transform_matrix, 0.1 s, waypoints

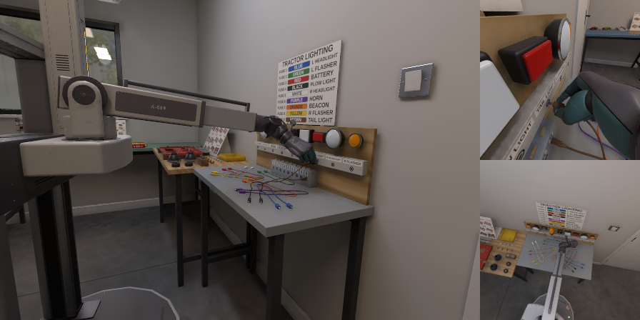R 866 53 905, 62 13 -77, 20 -98 0, 0, tips 13 43 121, 15 64 122, 6 33 70, -7 28 64, -17 31 56. Base. Camera 334 -853 1074, 23 96 -17, 97 -23 2
matrix: 0.758 0.203 0.620 0.866 0.159 -0.979 0.126 0.053 0.633 0.003 -0.775 0.905; gripper: 0.000; thumb: 0.013 0.043 0.121; index: 0.015 0.064 0.122; middle: 0.006 0.033 0.070; ring: -0.007 0.028 0.064; little: -0.017 0.031 0.056
base: 0.000 0.000 0.000

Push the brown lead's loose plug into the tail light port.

matrix: 0.760 0.201 0.618 0.863 0.156 -0.980 0.126 0.054 0.630 0.001 -0.776 0.904; thumb: 0.020 0.064 0.111; index: 0.019 0.041 0.115; middle: 0.007 0.032 0.069; ring: -0.008 0.028 0.063; little: -0.016 0.031 0.057
